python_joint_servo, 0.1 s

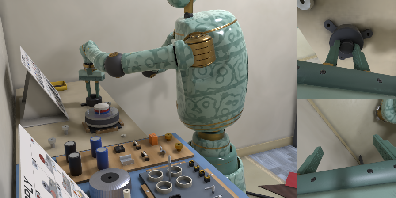R joints 57 22 123 126 83 131 -22, 34 -523 752, -2 -1 -100, 0 100 -1, 110. L joints 92 -5 -80 62 114 -116 5, 548 -63 867, 0 0 -100, 99 -14 0, 29. Torso joints 237. Base. Camera 267 1376 1328, 1 -95 -32, -100 0 -3
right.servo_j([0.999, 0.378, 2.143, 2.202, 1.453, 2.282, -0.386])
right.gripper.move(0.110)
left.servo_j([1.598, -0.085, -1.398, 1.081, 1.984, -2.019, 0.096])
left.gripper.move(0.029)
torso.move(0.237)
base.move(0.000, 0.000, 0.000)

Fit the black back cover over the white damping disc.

left.servo_j([1.599, -0.084, -1.399, 1.085, 1.986, -2.020, 0.100])
left.gripper.move(0.019)
